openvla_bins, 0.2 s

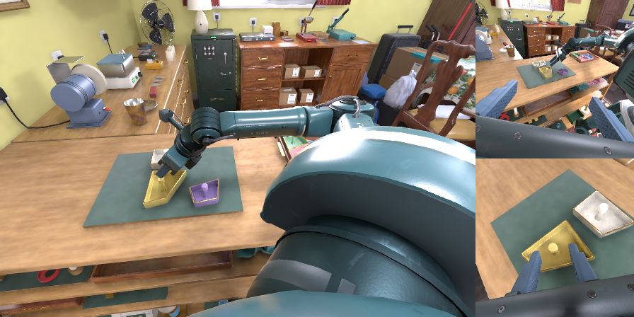R -193 23 571, -61 43 66, 34 -61 72, 43. L -434 170 -5, 42 -34 84, 87 40 -28, 110. Base. Head -52 40. Camera 491, 0 -77 -64

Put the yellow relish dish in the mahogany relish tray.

123 129 127 128 123 126 99 128 128 128 128 128 128 255 128 128 128 128 128
